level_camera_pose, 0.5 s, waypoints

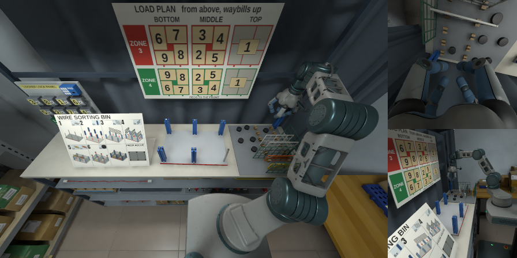R 479 499 551, 5 99 16, -84 -4 54, 34, tips 0 -26 157, 26 0 158, 0 26 157, -26 0 157. Base. Camera 1551, 0 76 65, 100 0 0
R620625388505599516416496554034t500500500i500500500m500500500r500500500 B500500500

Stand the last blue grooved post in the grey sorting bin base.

R640625390508597521405501530033
